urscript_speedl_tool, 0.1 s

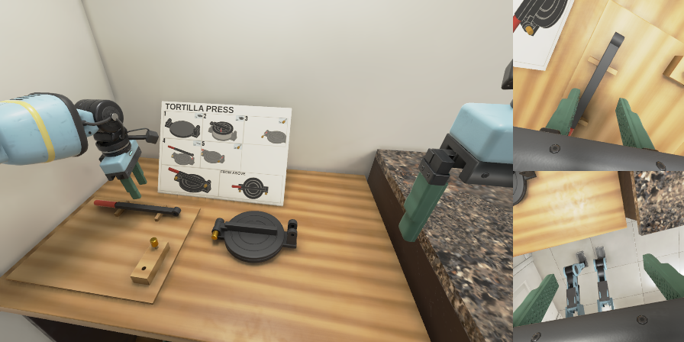R 215 181 156, 1 100 1, 99 -1 -17, 110. L -317 396 501, 10 99 7, 11 6 -99, 48. Base. Head 8 34. Camera 1312, 0 56 83, 100 0 0

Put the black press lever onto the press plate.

speedl(in_tool([0.000, 0.000, 0.000, 0.00, 0.00, 0.00]), a=5) # right
rq_move(0) # right
speedl(in_tool([-0.111, -0.051, -0.011, -0.20, -0.22, 0.60]), a=5) # left
rq_move(145) # left
set_base([0.000, 0.000, 0.00])
set_head([0.00, 0.00])
